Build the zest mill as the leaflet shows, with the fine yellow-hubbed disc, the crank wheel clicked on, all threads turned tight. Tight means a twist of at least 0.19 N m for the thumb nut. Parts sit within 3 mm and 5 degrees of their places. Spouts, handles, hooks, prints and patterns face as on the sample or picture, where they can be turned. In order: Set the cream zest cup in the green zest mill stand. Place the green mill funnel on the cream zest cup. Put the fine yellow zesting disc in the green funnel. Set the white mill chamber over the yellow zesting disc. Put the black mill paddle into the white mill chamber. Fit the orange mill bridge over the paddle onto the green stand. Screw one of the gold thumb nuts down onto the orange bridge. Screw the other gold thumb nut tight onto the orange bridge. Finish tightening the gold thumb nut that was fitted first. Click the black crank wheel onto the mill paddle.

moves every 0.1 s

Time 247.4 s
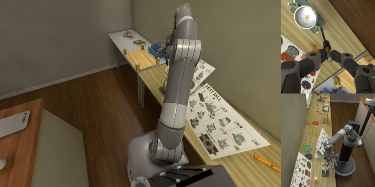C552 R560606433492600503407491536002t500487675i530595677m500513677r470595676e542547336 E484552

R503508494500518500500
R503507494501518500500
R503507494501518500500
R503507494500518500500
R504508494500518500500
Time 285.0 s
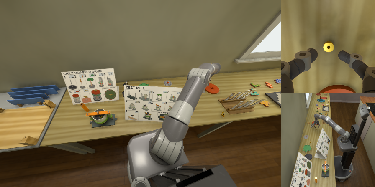C552 R651690410500600500489500599040t500467675i530623659m500531678r470625657e581590348 E484552

R503526503
R501522501
R500516500
R500508500
hold
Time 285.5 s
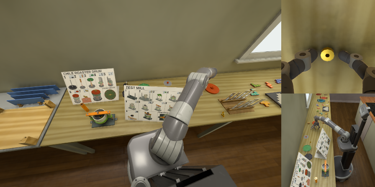C552 R652700411500600500489500599040t500467675i530623659m500531678r470625657e583597349 E484552

R500501500
hold
Rt500503500m500497500
Rt500504500m500496500
hold
Rt500504500m500496500
Rt500504500m500496500
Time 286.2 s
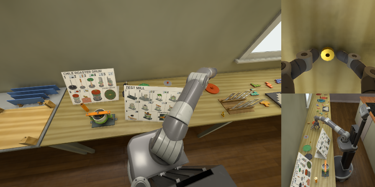C552 R652700411500600500489500599032t500470675i530623659m500526678r470625657e583597349 E484552

Rt500504500m500496500
Rt500504500m500496500
Rt500504500m500496500
Rt500504500m500496500
Rt500501500m500499500
Rt500504499i500500499m500494498r500497502
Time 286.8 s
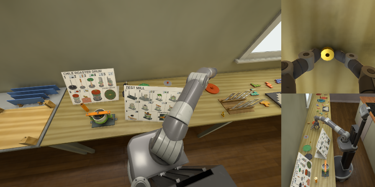C552 R652700411500600500489500599025t500473676i530623659m500522678r470625657e583597349 E484552

Rt500507498i500496503m500489496r500493506
Rt500509497i500493506m500486495r500493506
Ri500493505r500492506
Rt500510497i500495504r500492506
Ri500495503r500492506
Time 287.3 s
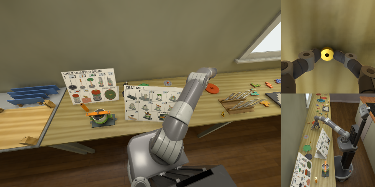C552 R652700411500600500489500599022t500474675i530612667m500520677r470613666e583597349 E484552

Ri500494504r500492505
R499499500500499500500i500495503r500492505
R497486500500497500500i500494504r500492505
R494471499500494500500i500495503r500492505
R482462495500488500500
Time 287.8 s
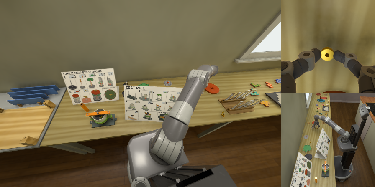C552 R650692410500600500482500598022t500474675i530604673m500520677r470601674e581592348 E484552

R469461492500484500500
R461463491500482500500
R457467489499482500500i500498501r500499500
R455470488499482500500
R454471488499482500500e469460484
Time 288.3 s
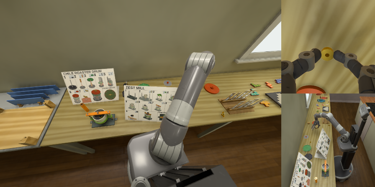C552 R627674405501600501449500586022t500474675i530601674m500520677r470598675e566563342 E484552

R453472489499482501500i500498500r500497501
R453472489499482501500
R454472489499482501500i500498501r500497501
R454472489499482500500i500495502
R454472489499482500500
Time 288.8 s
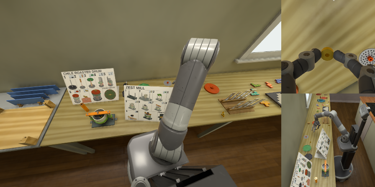C552 R601658400501600501423500563022t500474675i530596676m500520677r470595676e551544329 E484552

R454472489499482501500
R455472489499482501500
R454473490499482500500
R454473490499482500500
R453472489499482501500
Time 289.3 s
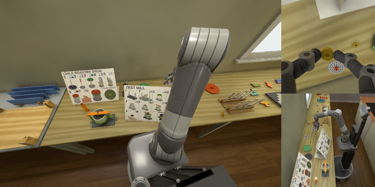C552 R576643394501600501405501533022t500474675i530594676m500520677r470594676e540532313 E484552

R454472489499482501500
R455472489499482500500
R454472489499482500500
R453472489499482501500
R454473488499482501500
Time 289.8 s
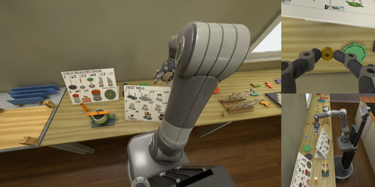C552 R550627388501600501400501498022t500474675i530594676m500520677r470594676e532525297 E484552

R453475487499482500500
R452478487499482500500
R450481487499482500500
R450485485499483501500
R450488484499483501500
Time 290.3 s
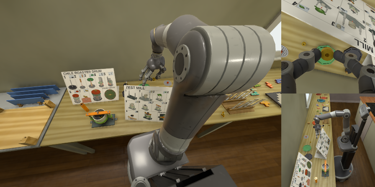C552 R523617380501600501407501464022t500474675i530594676m500520677r470594676e528523285 E484552

R450491483499482500500
R449494482499482500500
R450497481500482501500
R450499479500482501500
R451500478499482500500
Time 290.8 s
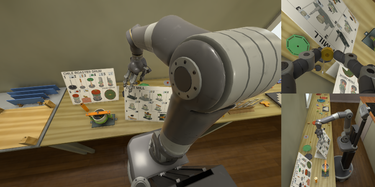C551 R494614370501600501425501434022t500474675i530594676m500520677r470594676e525522279 E484552

R451502478499482500500
R452505477500482501500
R453509476500483501500
R454514476500482501500
R456519477499482501500
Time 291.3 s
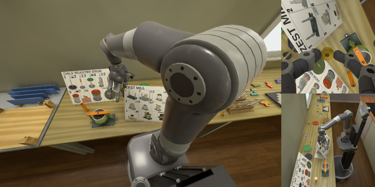C552 R467620357501600500453501412022t500474675i530594676m500520677r470594676e523522280 E484552

R459524477499482501500
R462529477500482501500
R464533478500482501500
R466536480500482501500
R468538481500482501500
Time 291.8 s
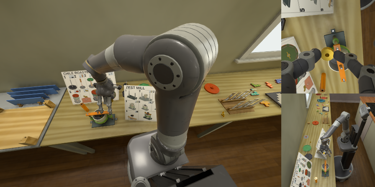C552 R446638345501600500486500401022t500474675i530594676m500520677r470594676e516524289 E484552

R470537481500483501500
R475531484500486501500
R482524489500490501500
R491513494500494501500
hold
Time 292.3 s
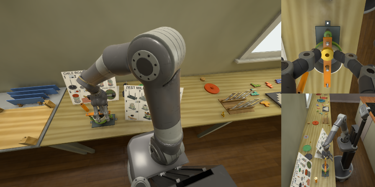C552 R436651339501600500507500400022t500474675i530594676m500520677r470594676e508528299 E484552

R500499500
hold
hold
hold
R502507500
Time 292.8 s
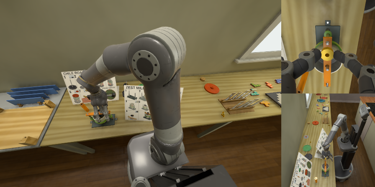C552 R436651339500600500506500400022t500474675i530594676m500520677r470594676e508528299 E484552

R502514500
R501516501
R501515501
R502512500
R501509500
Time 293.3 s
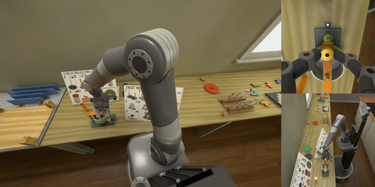C552 R436659339500600500506500400022t500474675i530594676m500520677r470594676e506530302 E484552

R500508500
R500508500
hold
R500501500
hold
hold
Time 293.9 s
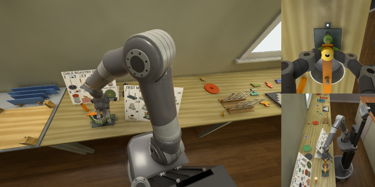C552 R436661339500600500506500400022t500475675i530594676m500520677r470594676e505530304 E484552

R500500500500522500500
R500501501500544500500
R500501501500550500500
R500500501500550500500
R500500501500550500500
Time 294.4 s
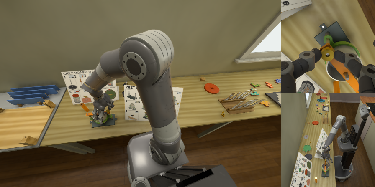C552 R436661339500600500438500421022t500475675i530594676m500521677r470594676e503530301 E484552

R500501501500550500500
R500501501500550500500
R500500501500550500500
R501501501500550500500
R501501501501550500500
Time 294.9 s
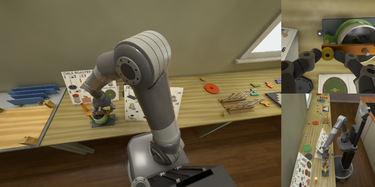C552 R436662340500600500400500507022t500475675i530594676m500521677r470594676e500530298 E484552

R501500501500550500500
R501501501500550500500
R501501501500549500500
R501500500500550500500
R501501500500550500500
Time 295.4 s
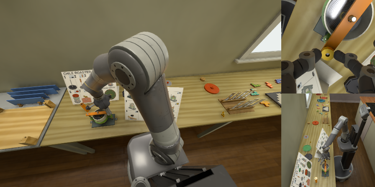C552 R436662340500600500450500587022t500475675i530594676m500521677r470594676e498530295 E484552

R501501500500550500500
R502501500500550500500
R501501500500550500500e493500492
R501501500500550500500
R501501500500550500500
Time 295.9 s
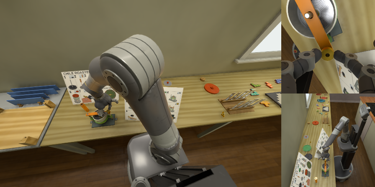C552 R437662340500600500544500590022t500475675i530594676m500521677r470594676e495530291 E484552

R501501500500550500500
R501501499500550500500
R501501499500550500500
R501501499500550499500
R501501499500550499500
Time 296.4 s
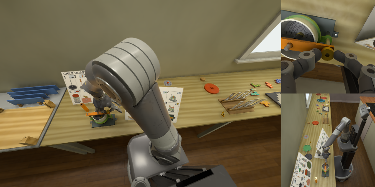C552 R437662340500600500599500514022t500475675i530594676m500520677r470594676e492530288 E484552

R500501499500550500500
R500501499501549500500
R500501499501546500500
R500501500500528500500
R500501500500509500500
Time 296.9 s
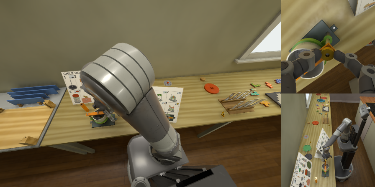C551 R437662340500600500577500436022t500475675i530594676m500520677r470594676e490531284 E484552

R500501500500501500500
hold
Rt500507498m500490497
R501500500t500502499m500497499
R501500500500495500500t500499500m500501500
R500500500499477499500t500498500m500502500
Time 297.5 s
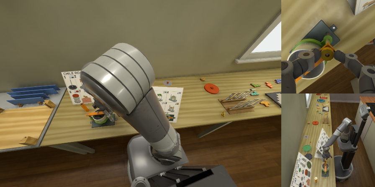C552 R437662339500600500578500437024t500474675i530594676m500521678r470594676e490530284 E484552

R500500501499457499500t500497500m500503500
R500500501500449500500t500497500m500503500
R501499500500448501500i500504498m500504500r500504498
R501499500499448501500t500499500i500515492r500515492
R500500501499448500500i500517491m500503500r500520489
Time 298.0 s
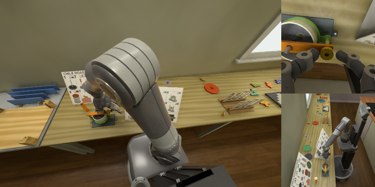C551 R437662340500600500597500525032t500470676i530599674m500526678r470600674e493530289 E484552

R499500501500449500500i500516490r500519488
R499500500500450500500i500514490r500515489
R500500500500451500500i500512491r500510492
R500500500499451500500
R500500500499451500500i500505496r500503497
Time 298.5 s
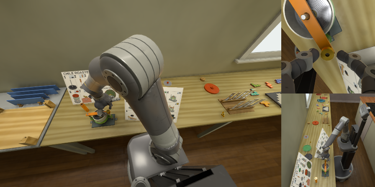C552 R437662340501600500533500594034t500470676i530621660m500528678r470623659e495530292 E484552

R500500500499451501500i500503497r500502498
R500499500500451500500i500502498
R500499500500451500500
R500500500499451500500
R500501500499451500500
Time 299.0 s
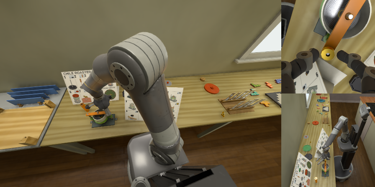C552 R436662340501600500441501581034t500470676i530624657m500528678r470624657e498530296 E484552

R500500500500451500500
R500500500500451500500
R500500499500451500500e502500503
R500500500499451500500
R500499499499450500500
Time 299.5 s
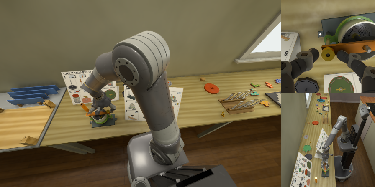C552 R436662340501600500400501498034t500470676i530624657m500528678r470624657e500530298 E484552

R501500500500451500500
R501500500500451500500
R500500500500451500500
R500500500499451500500
R500500500499450500500
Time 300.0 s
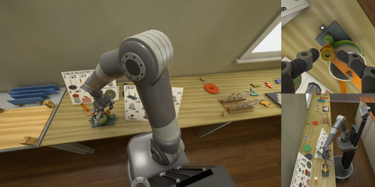C552 R436662339501600500445500416034t500470676i530624657m500528678r470624657e503530302 E484552

R500500500500451500500
R501500500500451500500
R501500500499451500500
R501500501499450500500
R500500501500451500500
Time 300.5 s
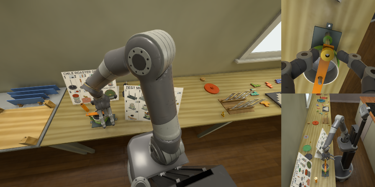C552 R437662339501600500538499408034t500470676i530624657m500528678r470624657e506531307 E484552

R500500500500469500500
R500500499500490500500e500499498
hold
hold
Rt500503500m500498500
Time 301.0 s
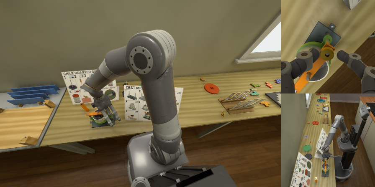C552 R436662339501600500562499422034t500470676i530624657m500528678r470624657e506531307 E484552

R501500501500500500500t500504500m500496500
Rt500504500
Rt500504500m500496500
Rt500504500m500496500
Rt500499500m500496500
